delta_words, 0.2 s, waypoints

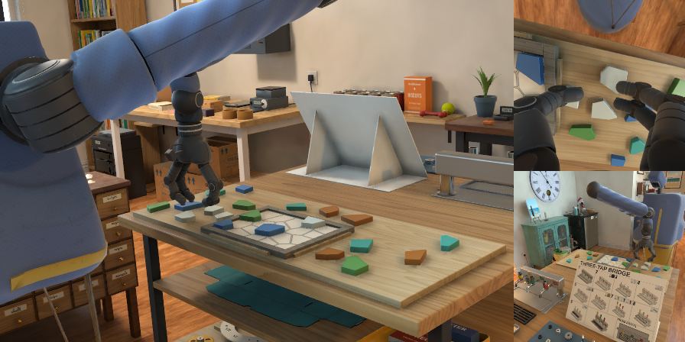R -181 443 1576, 0 100 1, -76 -1 64, 48, tips 0 -36 159, 15 35 161, -15 35 161. Camera 1341, -1 23 97, 100 6 0

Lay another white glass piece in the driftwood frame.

R left 23 down 14 away 8 ccw 1 tipleft 1 close 1t500501500i500500500m500500500
